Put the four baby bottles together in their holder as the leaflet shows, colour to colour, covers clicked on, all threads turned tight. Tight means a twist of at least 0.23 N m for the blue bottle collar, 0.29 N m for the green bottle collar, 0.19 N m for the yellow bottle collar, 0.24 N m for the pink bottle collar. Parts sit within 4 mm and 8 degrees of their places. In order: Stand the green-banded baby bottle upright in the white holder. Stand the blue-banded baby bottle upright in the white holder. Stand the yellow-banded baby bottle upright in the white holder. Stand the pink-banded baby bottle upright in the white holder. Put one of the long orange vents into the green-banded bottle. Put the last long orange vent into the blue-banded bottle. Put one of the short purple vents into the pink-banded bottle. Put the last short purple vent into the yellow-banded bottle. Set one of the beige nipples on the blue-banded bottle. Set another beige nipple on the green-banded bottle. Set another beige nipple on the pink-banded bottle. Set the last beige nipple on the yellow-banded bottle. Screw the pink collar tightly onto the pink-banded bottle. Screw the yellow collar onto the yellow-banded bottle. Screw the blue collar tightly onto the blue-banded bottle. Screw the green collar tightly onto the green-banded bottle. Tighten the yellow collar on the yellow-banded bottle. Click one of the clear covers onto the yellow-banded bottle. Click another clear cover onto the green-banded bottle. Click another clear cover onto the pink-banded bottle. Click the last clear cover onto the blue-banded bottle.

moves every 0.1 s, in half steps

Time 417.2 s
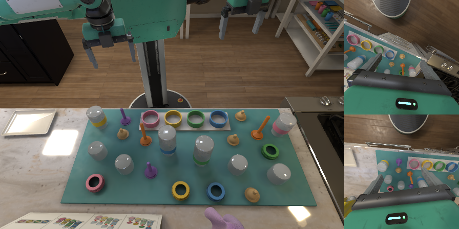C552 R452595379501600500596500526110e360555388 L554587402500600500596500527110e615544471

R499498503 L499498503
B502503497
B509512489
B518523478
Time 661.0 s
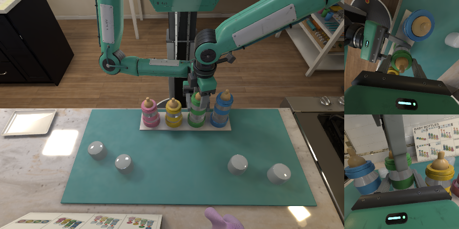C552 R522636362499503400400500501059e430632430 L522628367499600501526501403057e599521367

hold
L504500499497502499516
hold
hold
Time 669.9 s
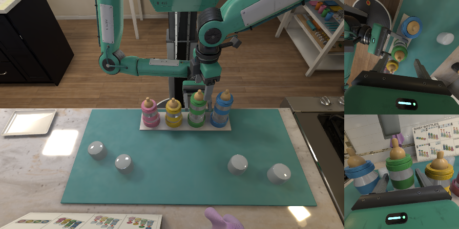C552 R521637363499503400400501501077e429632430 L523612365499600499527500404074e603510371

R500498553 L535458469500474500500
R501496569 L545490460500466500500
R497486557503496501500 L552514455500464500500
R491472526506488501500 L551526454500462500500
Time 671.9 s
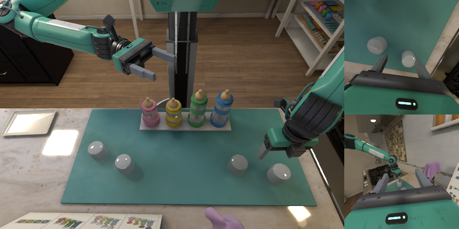C552 R494576349582495444444497418077e362574421 L578639318499600500600501505078e629537380

R445484561507472522500 L543526464500468500500
R448494566511472524500 L533520473500478500500
R451502564511472524500 L520510484498486501500
R454506557511472524500 L508504494
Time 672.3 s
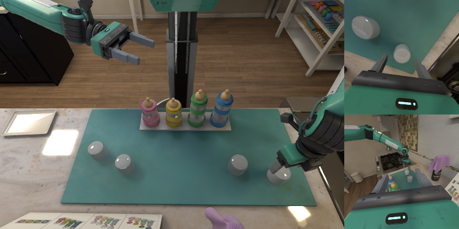C552 R480573363593515465466494406077e352554433 L587645310499600500597501526078e628542379

R456514546511472527500
R456522532512476528500
R461532514512480528500
R466540496511482531500
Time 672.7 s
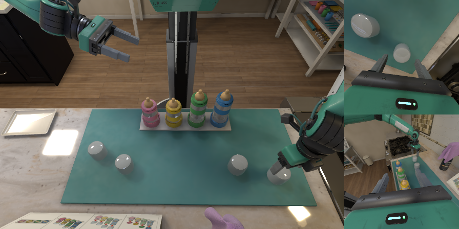C552 R470578370592536483484496401077e349546439 L587645310499600500596501527078e628542379

R472546480511486534500
R478550464510492537500
R485554452508496538500
R488558443506498537500
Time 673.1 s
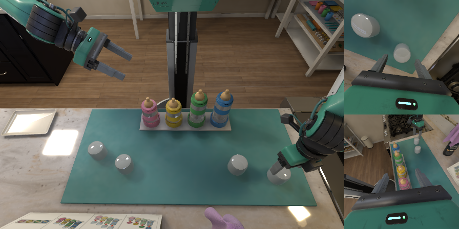C552 R465589362580559493491500400077e352546428 L587645310499600500596501527078e628542379

R488560438504500538500
R486558437504502538500
R488556438504504538500
R486556440504502538500e543492421
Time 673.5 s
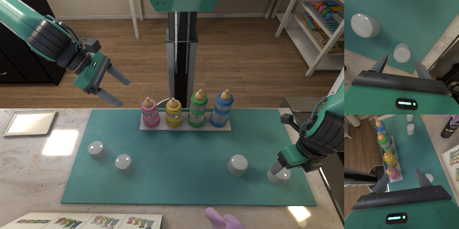C552 R463602348560580495490501401077e360547412 L587645310499600500596501527078e628542379

R485554438504502538500
R485554438504502538500
R486556440504502538500
R486556440504502538500
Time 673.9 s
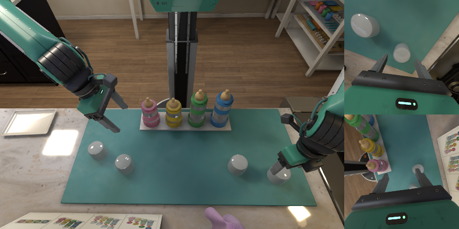C552 R460614333536593497488501401077e371545396 L587645310499600499596501527078e628542379

R486560440504502538500
R486570440503502537500
R486580447503502534500e576518437
R488588460502502528500e571526448
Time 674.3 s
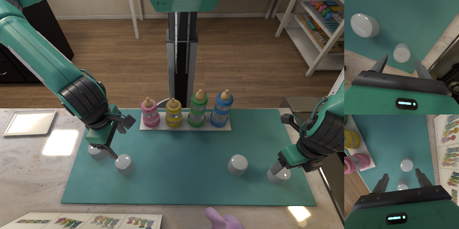C552 R457627321512599499487501401077e386548382 L587645310499600499596501527078e629542379

R492582474501500519500e556534465 Le489498491
R498564489e535532481 L499496503
R498538501499500503500
R498516504
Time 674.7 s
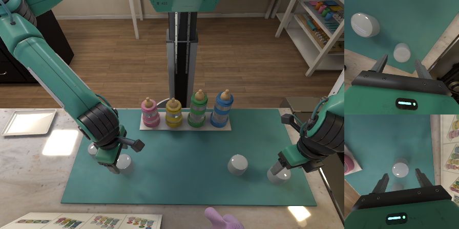C552 R456643316500600500486500401077e394553377 L587645310499600499596501527078e628540379

hold
hold
hold
hold
hold
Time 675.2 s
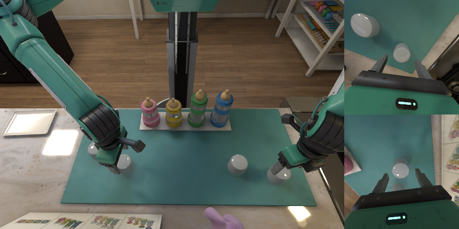C552 R456644316500600500486500401077e394553377 L587645310499600500596501527078e628540379

hold
hold
R501498504
hold
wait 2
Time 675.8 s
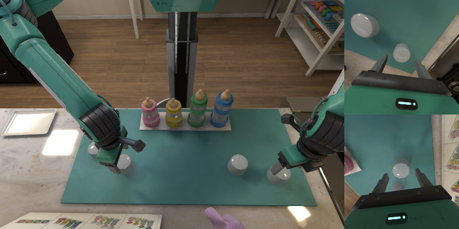C552 R456644316500600500486500401077e394553377 L587645310499600500596501527078e628540379

L491492508498494504500
L483484514497488509500
L475476520497484517500
L466472525496478522500
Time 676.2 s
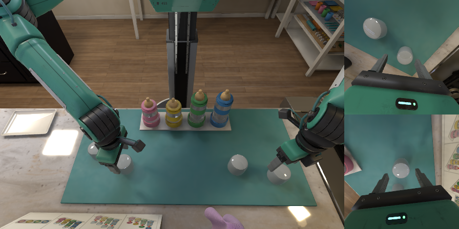C552 R456644316500600500486500401077e394553377 L583641313490599497593510536078e631539382

L463470527495476525500
L460468527495474528500
L461468528497474528500
L461466528500474529500
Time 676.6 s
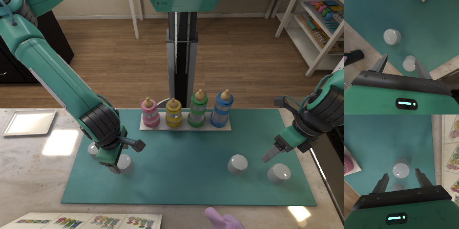C552 R456644316500600500486500401077e394553377 L575635318472595489580529552078e639538388

L460466527501476531500
L461468528501476531500
L461468528503476529500
L460464530503478529500
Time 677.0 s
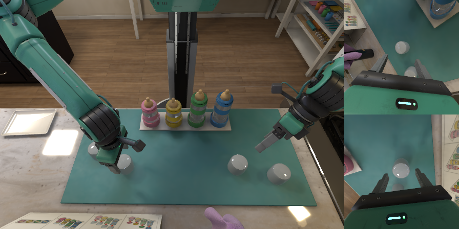C552 R456644316500600500486500401077e394553377 L566628323454587483561545566078e646540395

L461464528506478530500
L461466528507478532500e519506521
L461466528507480532500e514506517
L461464528508480530500e516514520
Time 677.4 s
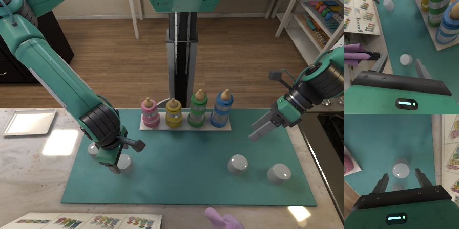C552 R456644316500600500486500401077e394553377 L557620328438575478538553576078e650540400

L463464527508480530500
L462466530510482532500
L461462528510484532500
L461464528510484532500
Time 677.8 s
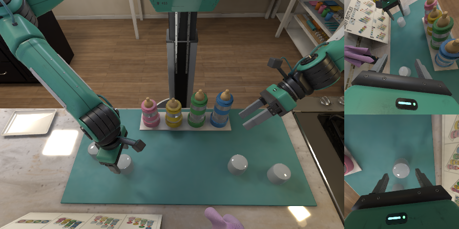C552 R456644316500600500486500401077e394553377 L550614333427563473517554582078e654544406

L461464531512484533500
L460466534512486533500
L460466537512486533500
L459468540512486533497
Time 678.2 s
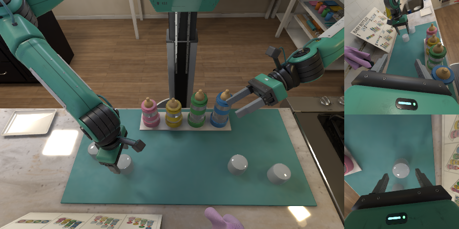C552 R456644316500600500486500401077e394553377 L542607339417546469494548587078e656550410

L456470542511486534500
L452472547511486534500
L450478555512486535500
L449482563511486534500
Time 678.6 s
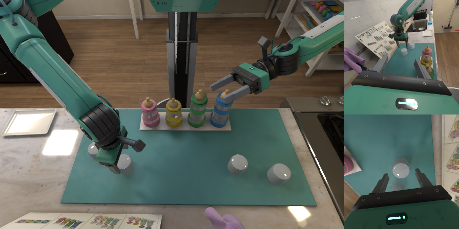C552 R456644316500600500486500401077e394553377 L531601350411524461471535589075e657562415

L444492574510484532500
L439500582506484530500
L442508585503484527500
R499494503 L444512588502482525500e458624562
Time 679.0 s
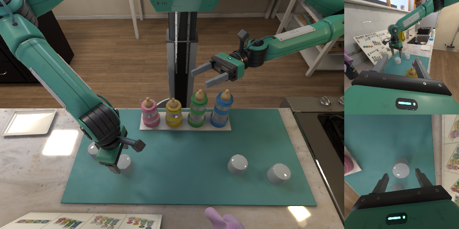C552 R456644316500600500486500401077e394553377 L518602367413508451454524586075e653583424

R506480508 L444518588502482525500e446628575
R515466519 L444524586504482524500e438622583
R533456538500504500500 L446534575508476519500e430606576
R551454557500506500497 L450546562513472513500e425594567
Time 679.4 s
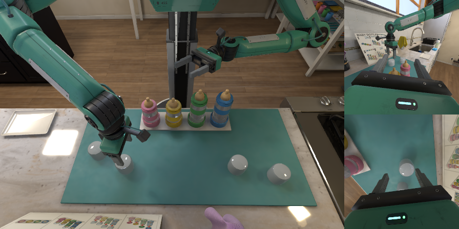C552 R461636322500600499484500401077e393550378 L506608383422497437437512577075e640608440

R560456568500506500500 L460556541516470506500e425578557
R565462572500504500500 L472558519517468500500e430562547
R568462572500504500500 L479556505518466498500e431552541
R566464574500506500500 L487556495517466496500e433546540
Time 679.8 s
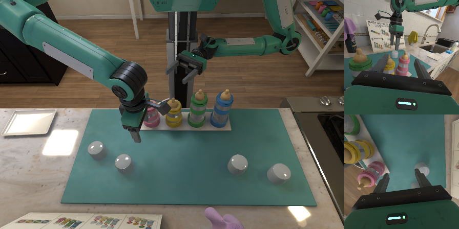C552 R475628337500600499481499402074e394546376 L500621387440505420420503560075e624623451

R567462575502506499500 L492556488514464496500
R567462575502506499500 L494554484509464496500
R567464575500506500500 L496552483506464498500
R566470574500506500500 L498550482504462499500
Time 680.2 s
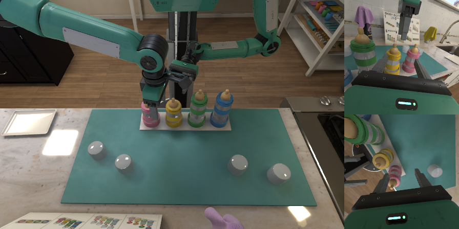C552 R489621354500600499476499403074e399543373 L499633383463511408407501537075e609631461

R561486570 L498548482501462502500
R552504559502504499500 L499548484497462502500
R534524540e532512486 L499546484494464502500
R516532520e522518493 L497544485492466503500
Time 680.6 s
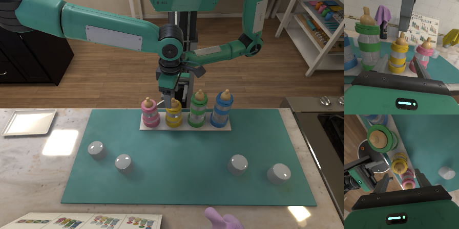C552 R498623365500600499474500404074e407544370 L499643379490508401401501510075e592636467

R504520507e506512498 L498532489492474503500
R501506504500500500500e500506500 L498522494492484503500
R501498502 L501510497496492501500
hold
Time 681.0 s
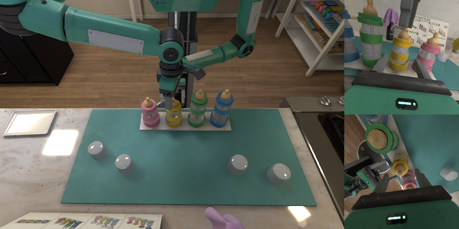C552 R498625365501600499474500404074e408546369 L498647377501503400400500499075e583638467

hold
hold
hold
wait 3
R503500501 L504498502
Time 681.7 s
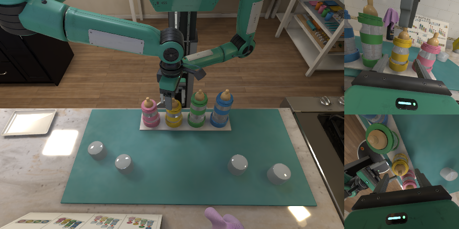C552 R498625365501600499474500404074e408546369 L498647377501503400400500499075e583638467

hold
hold
hold
L504500488
L507502471
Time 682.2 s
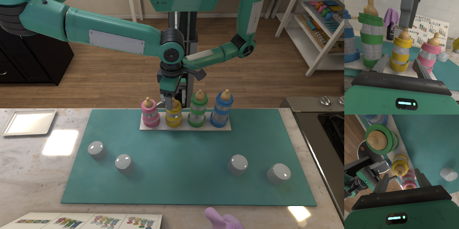C552 R498625365501600499474500404074e409546369 L499647376501503400400500499075e583638466

L507502459499500498500
R501498502 L504502456
L502498460
L499498467
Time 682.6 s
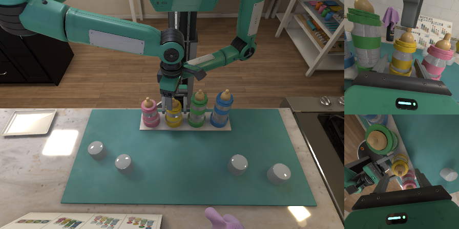C552 R498625365500600499474500404074e409546369 L500648367501503400400501499075e583638461

L500498478
L500498486500502500500
L500498493
hold
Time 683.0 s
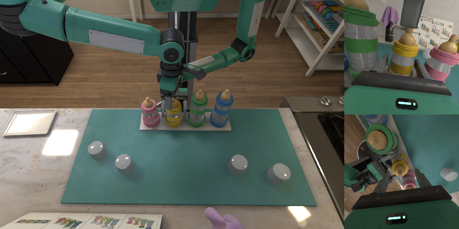C552 R498625365501600499474500404074e409546369 L500648363500503400400501500075e582638458

hold
L501498502500500500475
hold
hold
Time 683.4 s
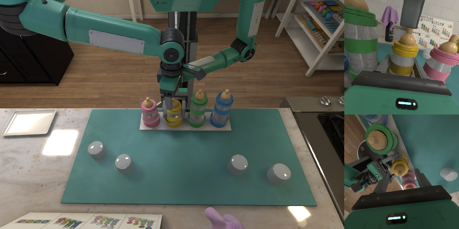C552 R498625365501600499474500404074e409546369 L500648363500503400400501500059e582638458

hold
hold
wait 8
R504514507
R507528510
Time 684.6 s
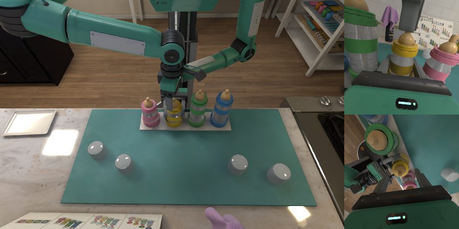C552 R499628365500600500474500404074e409547369 L500648363500503400400501500059e582638458

R506536508
R504538507
R502530503
R501520502
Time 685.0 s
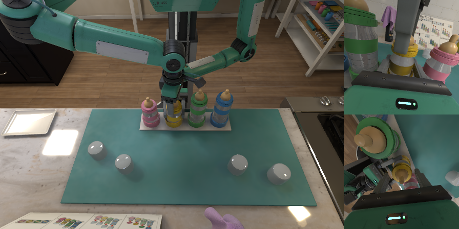C552 R499635366500600500474500404074e410552369 L500648363500503400400501500059e582638458

R501516502
R502514503
hold
hold
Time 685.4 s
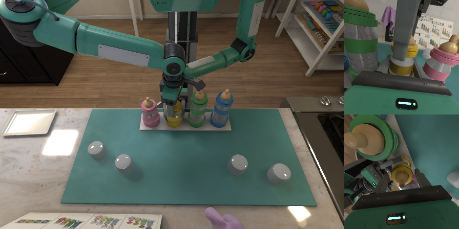C552 R499637366500600499474500404074e411554369 L500648363500503400400501500059e582638458

R501498502500500500481
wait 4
R501500504500500500494
hold
hold
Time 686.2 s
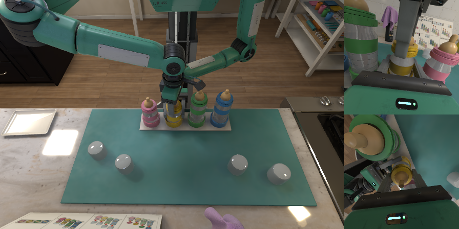C552 R499637366500600499474499404058e411554369 L500648363500503400400501500059e582638458

R501500502500502500500
R501500502500516500500
R501500502500534500500
R501500502500554500500e497508502
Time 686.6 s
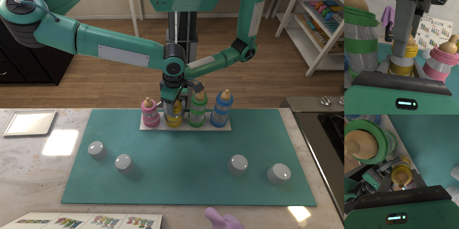C552 R499637366500600499462500407058e411555370 L500648363499503400400501501059e583638458

R499500503500572500500 Le497500492
R502500503500580500500
R501500502500584500500
R501500502500586500500
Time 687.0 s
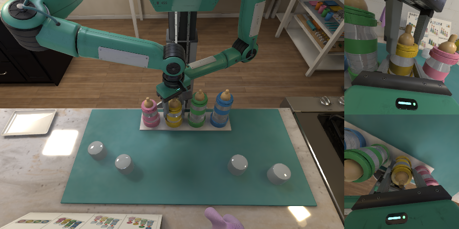C552 R499637366500600499416500446059e410558371 L500648363497503400400501503059e584637457

R499500503500582500500
R501500502500552500500
R500500500500522500500
hold
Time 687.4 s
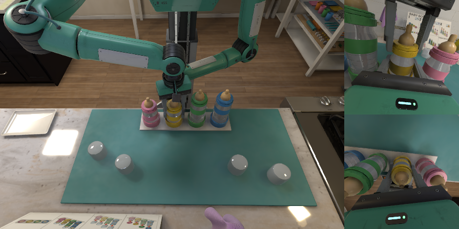C552 R499637366500600500404500472059e409561372 L500648363497503400400501503058e584637457

hold
R501498502500506500516 L503498501498494501518
hold
hold
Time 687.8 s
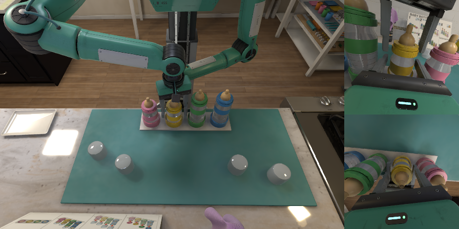C552 R499637366500600500403500474075e409561372 L500648363499503400400501501076e583638457

hold
R501496502 L500498507
R501478502 L502498525
R501454502e498470494 L502498547
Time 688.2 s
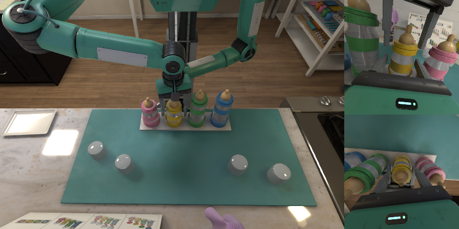C552 R499634366501600500403500475075e409561372 L500648366500503400400500500076e583638459

R500428500500498500500 L503496565
R495416496500496500500 L504490570500502500500
R482432481500492500500 L500470546503510501500
R465464463500486500500 L497446514503520501500
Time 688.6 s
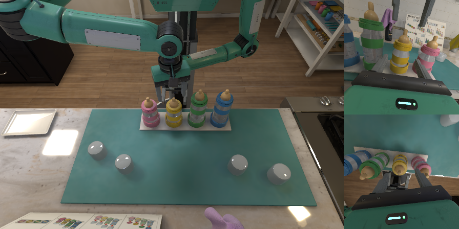C552 R496619363501600499405501470075e405551371 L500643377494504400400500506076e587637466

R449500445500478500500 L497422488503528501500e555490470
R438528433501474502504 L497406478501534502500
R433542429501472502500 L496396476497538502500
R434542431500472500500 L494396477493538504500
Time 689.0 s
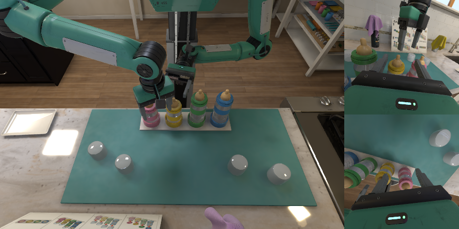C552 R485625350500600500411500455079e398551375 L499626373473505404404499527076e599634458

R434540431497472499500 L495394479489538505500
R434542431497472499500 L497392481486536507500
R432544430500470500500 L498392479482534509500
R434542431500472500500 L497396478480532509500
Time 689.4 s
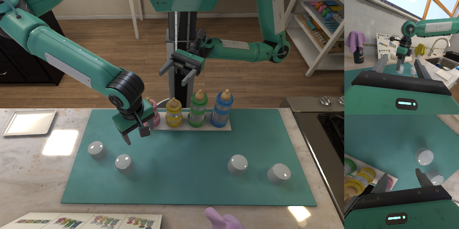C552 R469635331501600501425501434079e393554378 L498600367446492416416499555076e611628443

R436540430498472501500 L500396478477530508500
R440536436498474501500e504510499 L508398483477530508500
R453528452497480499500e508508494 L524404486478530503500
R468518466497486499500 L544420490479530497500
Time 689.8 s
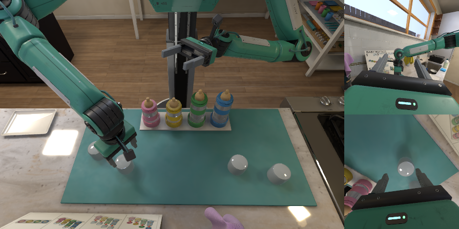C552 R458643318501600500437500423079e393556379 L501579362429478433430507572076e623617427

R484508484498492501500 L564450498485530488500
L575482505492526477500
L582506510495524472500
R501496504500500500500 L578522512500524471500
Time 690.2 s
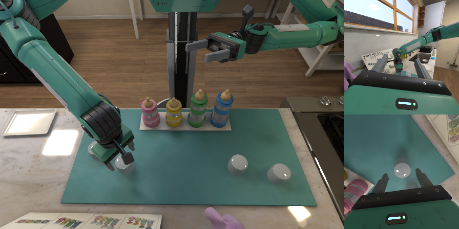C552 R457643317500600500439500421079e393556378 L517577364414489450449521583076e647593425

L576532509502524470500
R498498501 L573536501503522469500
L571540491505520468500
L568542483508518468500
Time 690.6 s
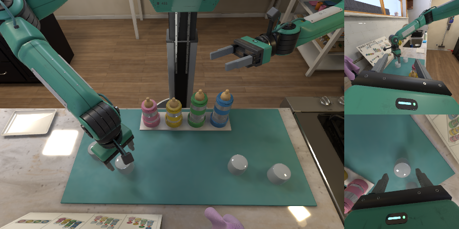C552 R457643317500600500439500421079e393556378 L533585363407511464468527591076e661571431

L564544474511516466500
L560544467512512463500
L555544460510508462500
L549544455512504463500
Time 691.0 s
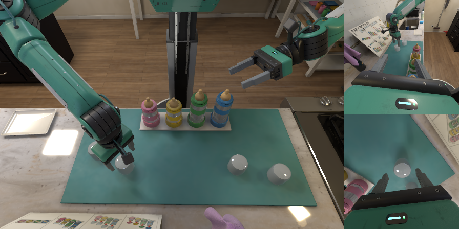C552 R457643317500600500439500421079e393556378 L546595356411538474482524595076e664556429

L544544451513500462500
L543542449513498462500
L543540449510498462500
L543540449510498462500
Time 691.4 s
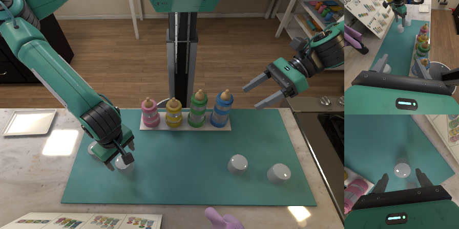C552 R457643317500600500439500421079e393556378 L555603346423560478487519597076e662550422

L541538450512496463500
L543538449512496463500
L543538449510498462500
L543536449510498462500
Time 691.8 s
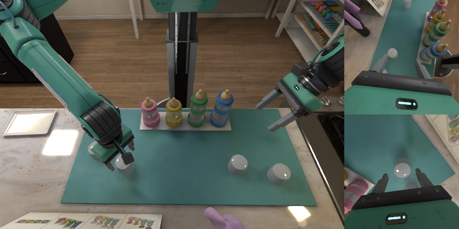C552 R457643317500600500439500421079e393556378 L567614333445582484490512599076e657548411

L543536449512496463500
L544536451510496462500
L544536451509496463500
L544538451509496463500
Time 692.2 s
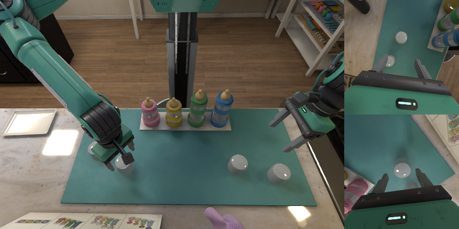C552 R457643317500600500439500421079e393556378 L577622322470595491489506599076e650546400

L544546451510496462500
L544554451509496463500
L539572457507496467500
L530580465505498472500
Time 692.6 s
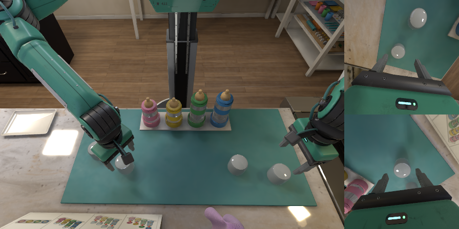C552 R457643317500600500439500421079e393556379 L587636312495600498487501599076e639548388

L518570481503500483500
L508552494500500493500
L501526502
L498508504
